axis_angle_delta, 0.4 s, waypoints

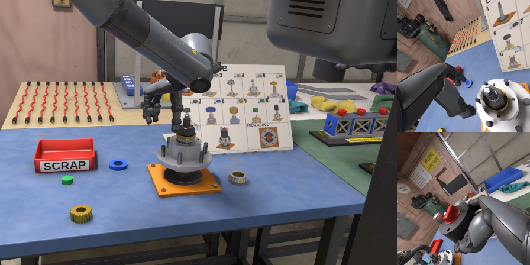R 349 -352 346, 41 88 -26, 91 -42 0, 77, tips 9 1 123, 28 93 125, 6 95 125, -17 96 121. L 499 81 172, 1 0 -100, -97 -26 0, 64, tips 17 -6 124, 27 -87 125, 6 -87 125, -13 -40 67. Base. Camera -294 539 505, 76 -55 -36, -56 -83 8

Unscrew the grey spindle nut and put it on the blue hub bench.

right position: 0.0 -0.1 0.2; rotation: -0.93 -0.34 0.15 0.9; gripper: 6.2; thumb: 0.8 4.3 -0.5; index: -0.2 -2.4 0.0; middle: 0.0 -1.4 -0.1; ring: 0.1 -0.6 0.1
left position: -2.0 -5.4 3.4; rotation: 0.28 0.96 -0.02 0.3; gripper: 6.4; thumb: 0.0 0.0 0.0; index: 0.0 0.0 0.0; middle: 0.0 0.0 0.0; ring: 0.0 0.0 -0.1
base: 0.0 0.0 0.0
